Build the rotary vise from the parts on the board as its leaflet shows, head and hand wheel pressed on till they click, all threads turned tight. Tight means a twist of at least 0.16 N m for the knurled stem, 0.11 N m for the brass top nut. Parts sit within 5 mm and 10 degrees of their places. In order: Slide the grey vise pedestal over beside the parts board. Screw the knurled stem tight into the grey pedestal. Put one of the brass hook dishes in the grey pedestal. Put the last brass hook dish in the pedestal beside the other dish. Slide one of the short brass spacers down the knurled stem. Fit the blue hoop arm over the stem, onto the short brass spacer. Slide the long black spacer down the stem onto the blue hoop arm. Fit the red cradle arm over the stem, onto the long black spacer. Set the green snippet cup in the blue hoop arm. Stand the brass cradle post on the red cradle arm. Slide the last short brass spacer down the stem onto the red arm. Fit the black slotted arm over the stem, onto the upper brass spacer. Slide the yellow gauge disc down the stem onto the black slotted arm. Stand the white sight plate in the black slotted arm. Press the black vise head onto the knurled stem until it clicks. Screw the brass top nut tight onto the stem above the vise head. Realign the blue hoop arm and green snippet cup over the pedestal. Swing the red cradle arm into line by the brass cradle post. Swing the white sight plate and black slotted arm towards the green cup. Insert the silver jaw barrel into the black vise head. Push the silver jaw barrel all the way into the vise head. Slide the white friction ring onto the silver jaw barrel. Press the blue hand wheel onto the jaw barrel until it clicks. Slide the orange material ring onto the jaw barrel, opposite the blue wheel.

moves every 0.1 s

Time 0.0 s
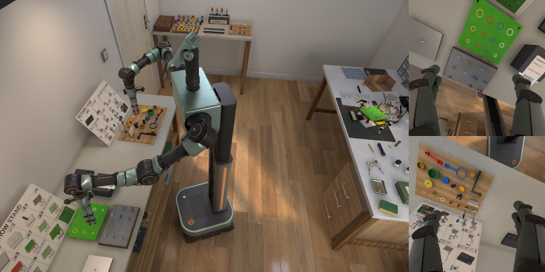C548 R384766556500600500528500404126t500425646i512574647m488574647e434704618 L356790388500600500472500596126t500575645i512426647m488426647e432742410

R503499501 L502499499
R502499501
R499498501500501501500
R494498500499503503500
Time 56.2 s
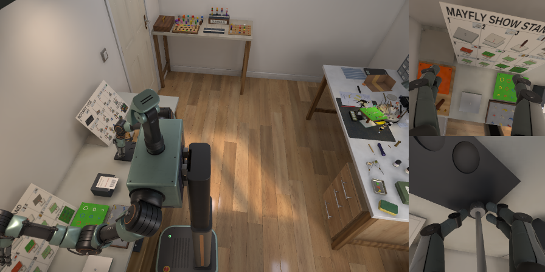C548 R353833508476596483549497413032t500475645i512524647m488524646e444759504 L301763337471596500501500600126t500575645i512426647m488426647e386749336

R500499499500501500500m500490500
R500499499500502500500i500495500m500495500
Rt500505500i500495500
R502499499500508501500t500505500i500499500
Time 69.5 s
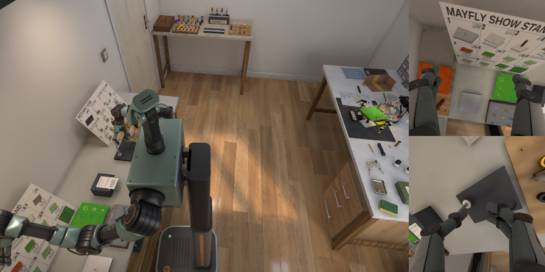C548 R357817521489596475553527581033t500474646i512525646m488524646e440747515 L301763337471596500501500600126t500575645i512426647m488426647e386749335

R506494503504466508500
R505495502504466507500
R505495501504465507500
R505496500504465507500
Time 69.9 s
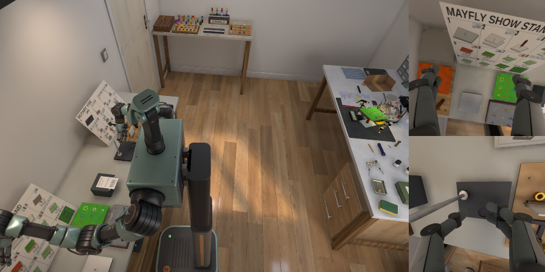C548 R359815522491597476503524597033t500474646i512525646m488524646e441746517 L301763337471596500501500600126t500575645i512426647m488426647e386749335

R506497500504466507500
R505497499505466506500
R505497499505466507500
R505498498504466507500
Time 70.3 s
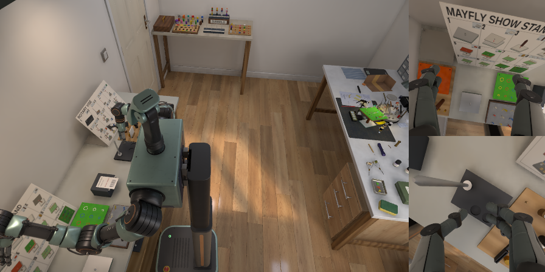C548 R361814522493597479452516586033t500474646i512525646m488524646e442745518 L301763337471596500501500600126t500575645i512426647m488426647e386749335

R505498498504466507500
R505498498504466507500
R505498498505466508500
R505499497506467508500
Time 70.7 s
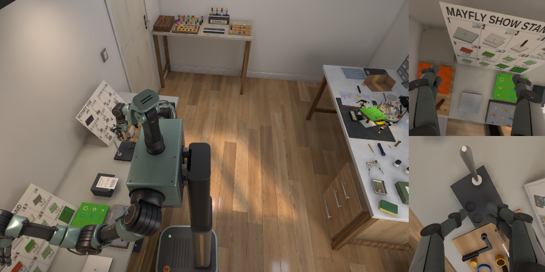C548 R362814522493598482414504552033t500474646i512525646m488524646e444743519 L301763337471596500501500600126t500575645i512426647m488426647e386749335

R505499497506466508500
R505499497506466508500
R504498496506467508500
R504499496507467509500
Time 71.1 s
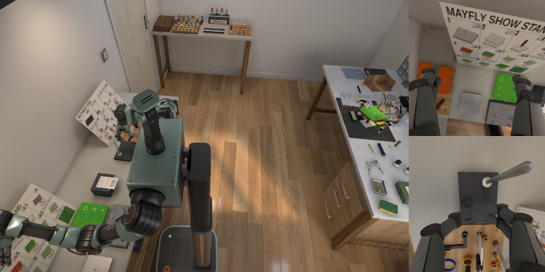C548 R364814521489599487401490503033t500474646i512525646m488524646e448741521 L301763337471596500501500600126t500575645i512426647m488426647e386749335

R504499496508467509500
R504500495509468508500
R504500494510467508500
R504500492510468508500
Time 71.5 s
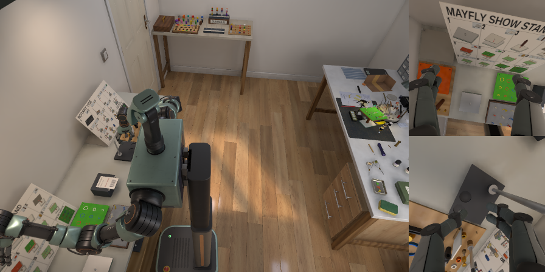C548 R365815520482598493413481454033t500474646i512525646m488524646e453737523 L301763337471596500501500600126t500575645i512426647m488426647e386749335

R504501491510467508500
R503502491511467507500
R503503490511467506500
R503504488511467505500
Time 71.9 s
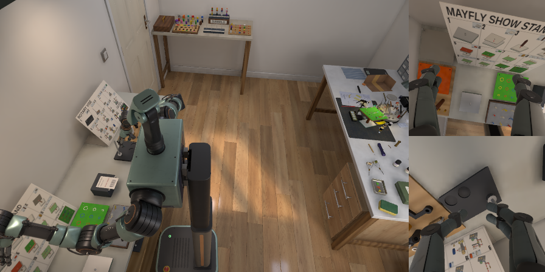C548 R365816516474597498449484415033t500474646i512525646m488524646e456735524 L301763337471596500501500600126t500575645i512426647m488426647e386749335

R502504486511468504500
R501505485510469503500
R501505487508474502500
R501504488506478501500
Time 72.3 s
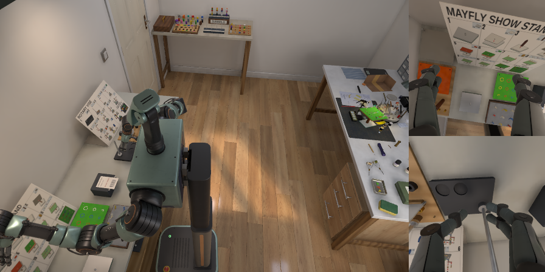C548 R365819510471596499492497400033t500474646i512525646m488524646e459740520 L301763337471596500501500600126t500575645i512426647m488426647e386749335

R501503490505482500500
R501502492504487500500
R501500495502493500500
R501499498
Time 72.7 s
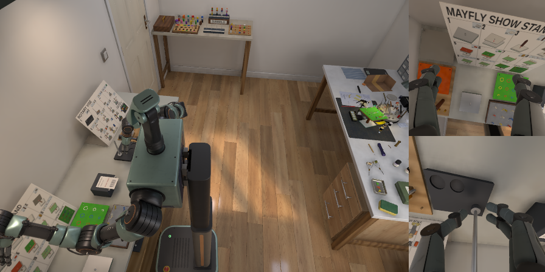C548 R365820507471596498512502401033t500474646i512525646m488524646e459744518 L301763337471596500501500600126t500575645i512426647m488426647e386749336

hold
hold
B499499501
B496494502
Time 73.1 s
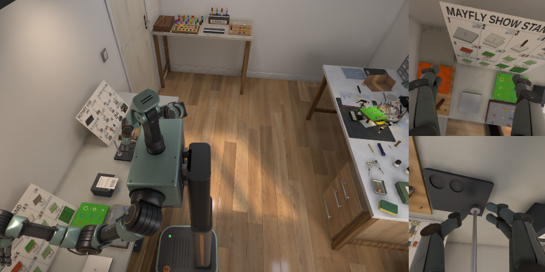C548 R365820507471596498512502401033t500474646i512525646m488524646e459744518 L301763337471596500501500600126t500575645i512426647m488426647e386749336

B491487505
B485479508
B480472510
B476466512
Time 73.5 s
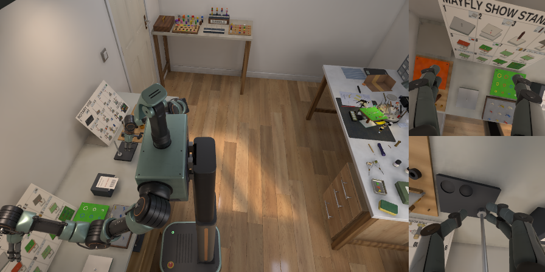C548 R370820514471596498515502401033t500474646i512525646m488524646e463744526 L309763342471596500499500600126t500575645i512426647m488426647e393749342

B473460515
B469455517
B466450518
B463447519
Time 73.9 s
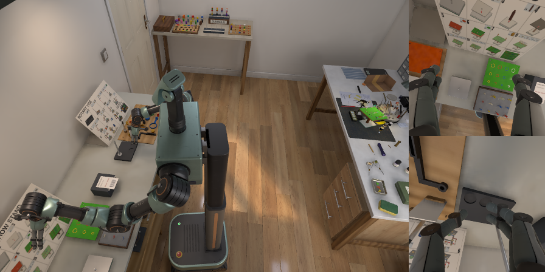C548 R377820529471596496520502402033t500474646i512525646m488524646e469744545 L326763354471596498493500600126t500575645i512426647m488426647e409749358

B463445520
B461443521
B460441522
B461443521
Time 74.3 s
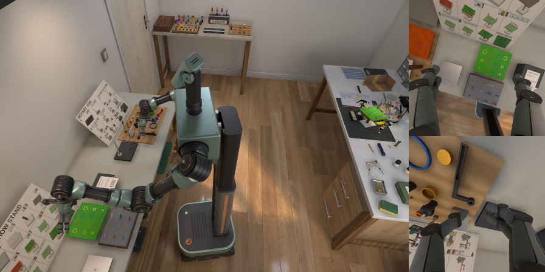C548 R386820549472596494526502403033t500474646i512525646m488524646e477744569 L346763371471596496487500599126t500575645i512426647m488426647e428749379

B462444521
B464447520
R501499499 B467451518
B469454517
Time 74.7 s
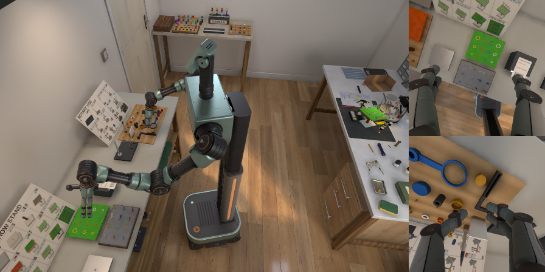C548 R393820567472596492532502405033t500474646i512525646m488524646e482745593 L364763387471596494481500598126t500575645i512426647m488426647e445749400

B472460515
B476466513
B480471511
B484477508
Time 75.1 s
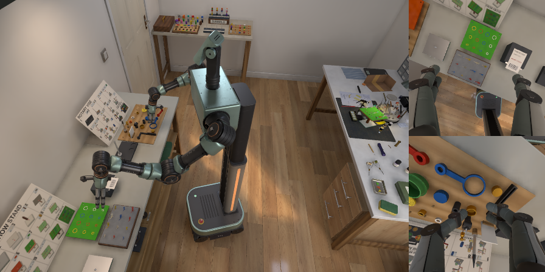C548 R396820578472596491535502406033t500474646i512525646m488524646e485745609 L374763397471596493478500597126t500575645i512426647m488426647e456749415

B489485505
B495493503
hold
hold
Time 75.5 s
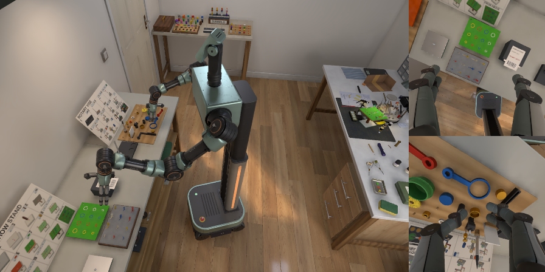C548 R397820581472596491536502407033t500474646i512525646m488524646e485745613 L376763400471596493477500597126t500575645i512426647m488426647e459749419

hold
hold
hold
hold
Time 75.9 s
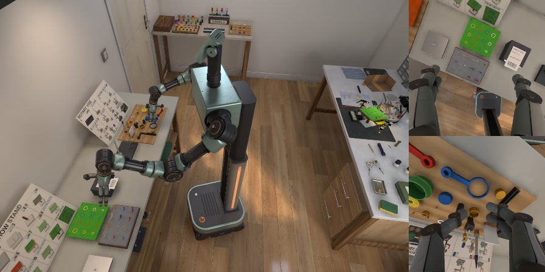C548 R397820580472596491536502407033t500474646i512525646m488524646e485744613 L376763399471596493477500597126t500575645i512426647m488426647e459749419

hold
hold
hold
R499499499t500499500i500501500m500501500
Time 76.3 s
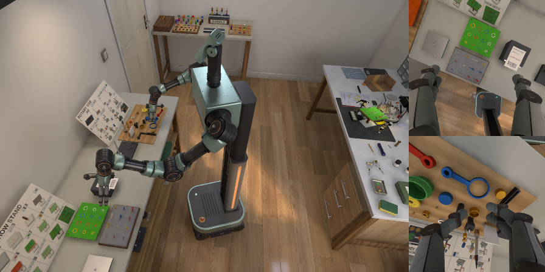C548 R397820580472596491536502407033t500474646i512525646m488524646e485744613 L376763399471596493477500597126t500575645i512426647m488426647e459749419

R492503499501500496500t500496500i500505500m500505500
R482508497502500492500
R473511494503499488500
R469513492504499485500t500498500
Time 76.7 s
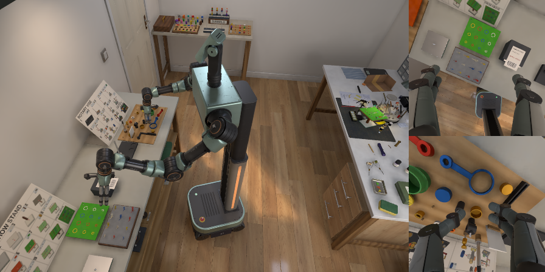C548 R388825579486599494537499407041t500470646i512529647m488529646e477757600 L376763400471596493477500597126t500575645i512426647m488426647e459749419

R470512491504499486500
R476509492504499489500
R485505495503499493500
hold
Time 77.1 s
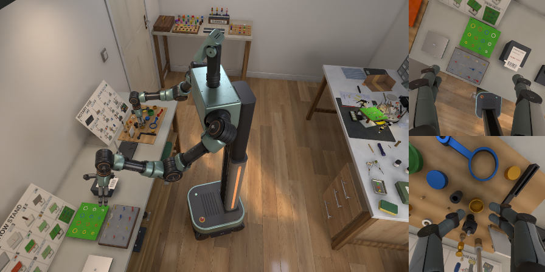C548 R379829576501600497538497408043t500470646i512529647m488529646e459762582 L375763399471596493477500597126t500575645i512426647m488426647e459749419

hold
hold
hold
hold
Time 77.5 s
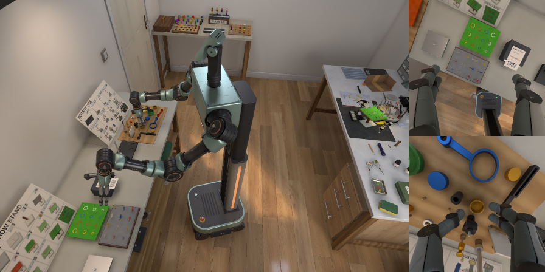C548 R379829577501600498538498408043t500470646i512529647m488529646e458762582 L376763399471596493477500597126t500575645i512426647m488426647e459749419

hold
R500499500
R500499500
hold
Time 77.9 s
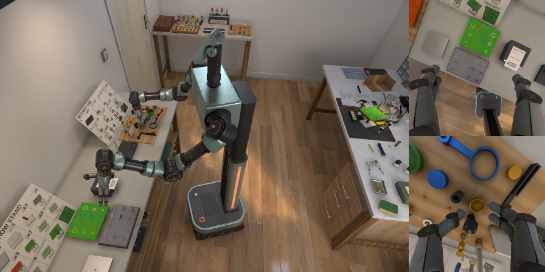C548 R379829577501600498538498407043t500470646i512529647m488529646e458762582 L376763399471596493477500597126t500575645i512426647m488426647e459749419

hold
hold
R502507500
R502515500
R501517499
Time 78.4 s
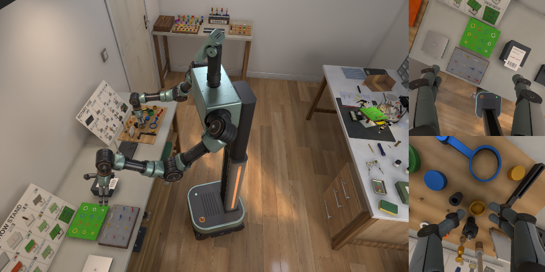C548 R379832577501600498538498407043t500470646i512529647m488529646e458763580 L376763399471596493477500597126t500575645i512426647m488426647e459749419

R501514499
R501508499
hold
hold
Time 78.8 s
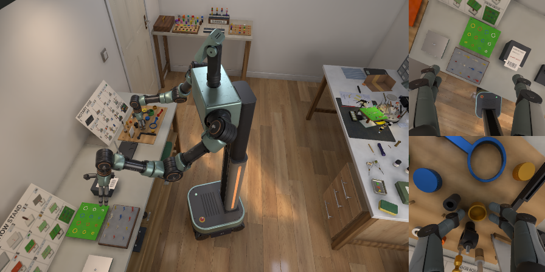C548 R379837577501600498538498407043t500470646i512529647m488529646e457763579 L376763399471596493477500597126t500575645i512426647m488426647e459749419

hold
hold
hold
R502498500
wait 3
Rt500509500i500492500m500492500
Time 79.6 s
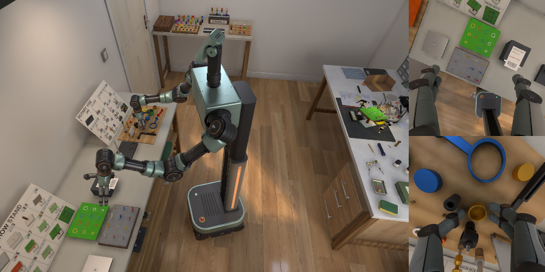C548 R379836577501600498538498407043t500470646i512529647m488529646e457763579 L376763399471596493477500597126t500575645i512426647m488426647e459749419

Rt500502499i500499500m500499500
Rt500506498i500496499m500496499
Rt500506500i500495500m500495500
Rt500504500i500495500m500496500
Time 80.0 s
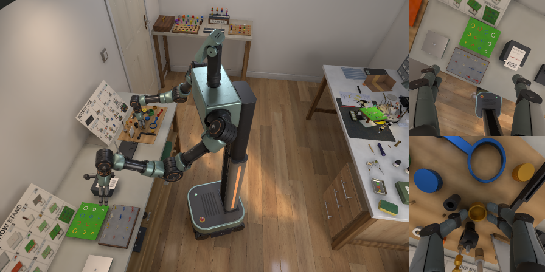C548 R379836577501600498538498407031t500476645i512525646m488525646e457763579 L376763399471596493477500597126t500575645i512426647m488426647e459749419

Rt500503501m500496501
Rt500501500i500501500m500500501
Rt500505498i500497499m500496499
Rt500510496i500493498m500492497
Rt500513495i500490497m500490496
Rt500512496m500490497
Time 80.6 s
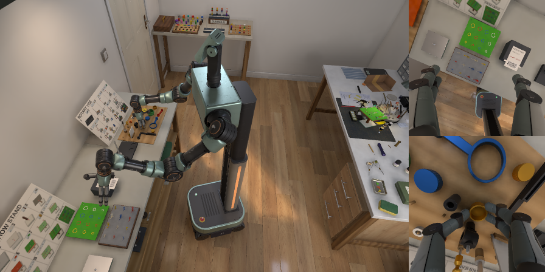C548 R379836577501600498538498407026t500479645i512522646m488523646e457763579 L376763399471596493477500597126t500575645i512426647m488426647e459749419

hold
hold
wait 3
R501494500
R502485500
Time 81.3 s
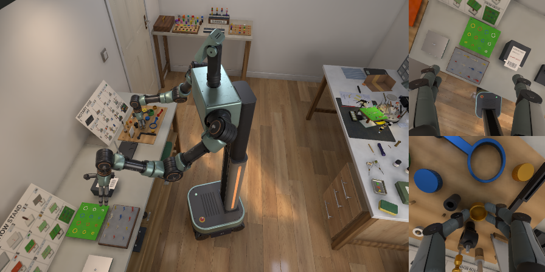C548 R379836577501600498538498407026t500479645i512522646m488523646e457763579 L376763399471596493477500597126t500575645i512426647m488426647e459749419

R501478493500501500500
R498475480499502500500 L502499500
R495478463499503500500
R493484449500504500500
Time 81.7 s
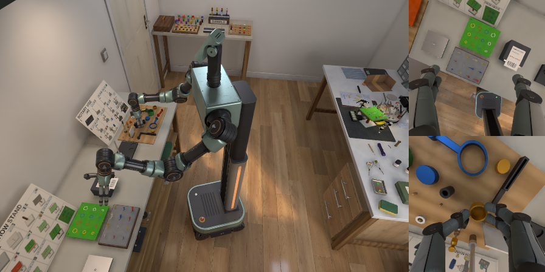C548 R378826569500600497535497406026t500479645i512522646m488522646e457764577 L376763400471596493477500597126t500575645i512426647m488426647e459749419

R492491441500505500500
R491494438500506500500
R491497438500506499500
R491500440500505500500
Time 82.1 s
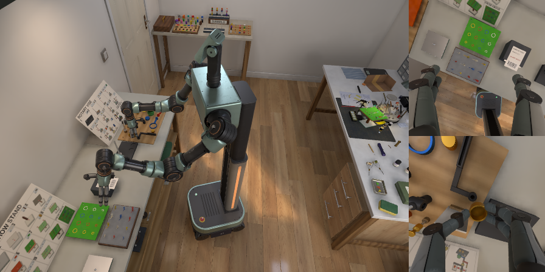C548 R373824542501600497527497404026t500479645i512522646m488523646e452766557 L376763399471596493477500597126t500575645i512426647m488426647e459749419

R492504445500505500500
R493508451500504500500
R495512463500503501500
R498515481
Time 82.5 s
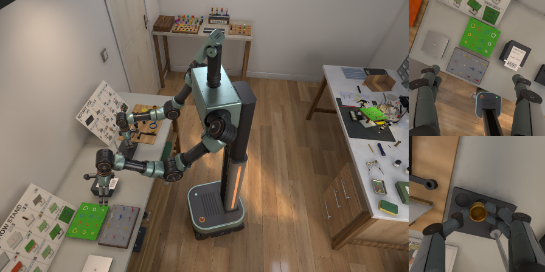C548 R369828521501600497522497402026t500479645i512522646m488523646e447763540 L376763399471596493477500597126t500575645i512426647m488426647e459749419

R500512494
hold
hold
R502499501
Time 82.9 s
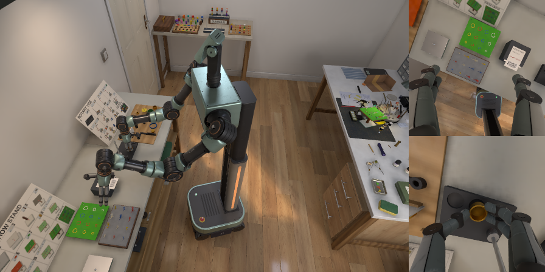C548 R369832520500600497521497402026t500479645i512522646m488523646e446763539 L376763399471596493477500597126t500575645i512426647m488426647e459749419

hold
hold
R501500501500500499500
R502502502501500499500
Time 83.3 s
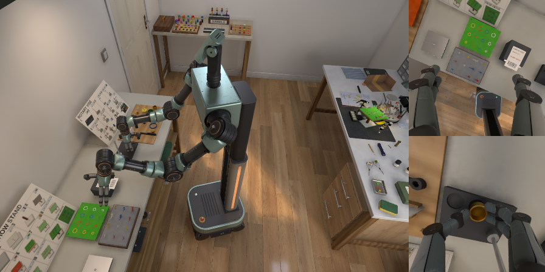C548 R369832520501600497521497402026t500479645i512522646m488523646e446763539 L376763399471596493477500597126t500575645i512426647m488426647e459749419

R502504502
R502506500
R501506500
R501505500
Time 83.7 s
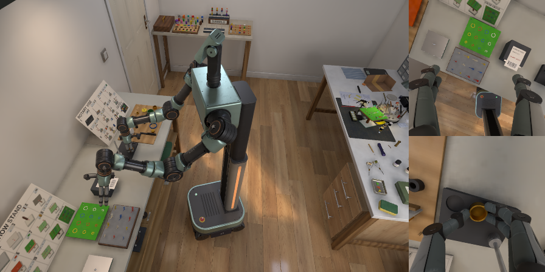C548 R369835520501600498521498402026t500479645i512522646m488523646e446762539 L376763399471596493477500597126t500575645i512426647m488426647e459749419

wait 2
Rt500508498i500493499m500492498
Rt500503499i500498499m500497499
Rt500499500i500501500m500501500
R501500501t500498500i500502500m500502500
Rt500497500i500503500m500503500
Rt500496500i500504500m500504500
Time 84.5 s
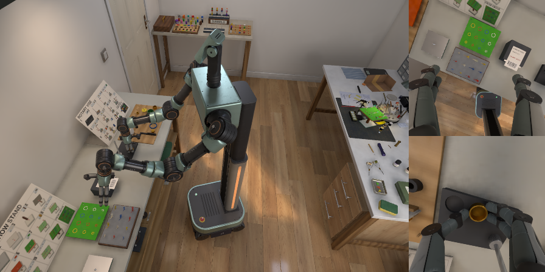C548 R369836520501600498521498402031t500477645i512524646m488525646e445762539 L376763399471596493477500597126t500575645i512426647m488426647e459749419

hold
Rt500496500m500501500
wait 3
Ri500499500
R501498500
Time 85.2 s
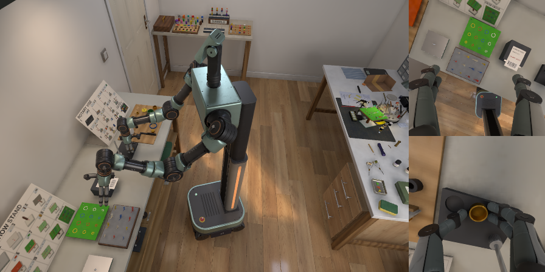C548 R369836520501600498521498402037t500473644i512527646m488527646e445762539 L376763399471596493477500597126t500575645i512426647m488426647e459749419

R501490500
R502482503500501500500i500501500
R505482517499507499500t500499501
R509487534499514498500
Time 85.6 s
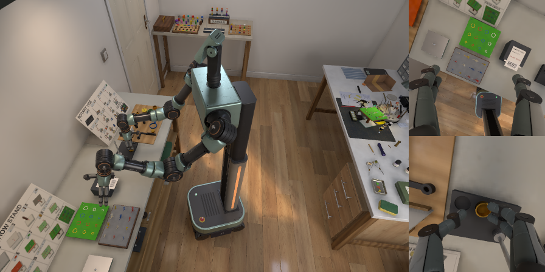C548 R370830525502600497514497401038t500472645i512527646m488527646e447764542 L376763399471596493477500597126t500575645i512426647m488426647e459749419

R512489547499518497500
R514490556499521497500t500499500
R515491559499522498500m500501500
R516492559500523498500
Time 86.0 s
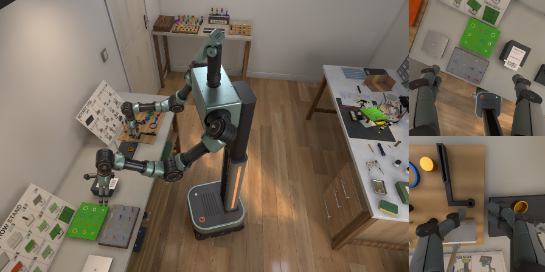C548 R376826549504600495482496402039t500471645i512527646m488527647e453767560 L376763399471596493477500597126t500575645i512426647m488426647e459749419

R517492558500523498500
R517493556500522498500
R517495557501522498500
R517496558501522499500
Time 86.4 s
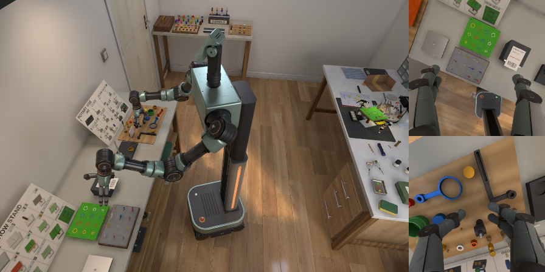C548 R384824574505600495450498413039t500471645i512527646m488528647e460763582 L376763399471596493477500597126t500575645i512426647m488426647e459749419

R516496558501522500500
R516497558501523500500
R517499558502524500500
R516501558502524500500
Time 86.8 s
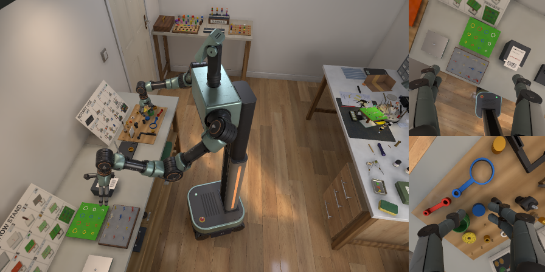C548 R390823600503600496423500436039t500471645i512527646m488528647e467753601 L376763400471596493477500597126t500575645i512426647m488426647e459749419

R515503557502524501500
R513505558502524502500
R511507552502523502500
R509508544502520502500
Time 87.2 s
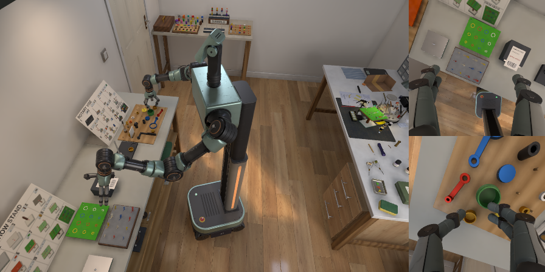C548 R395826623500600498406499466039t500471645i512527646m488528647e470743611 L376763400471596493477500597126t500575645i512426647m488426647e459749419

R506507533502515502500
R504504521502510502500
R503501510502506501500
hold
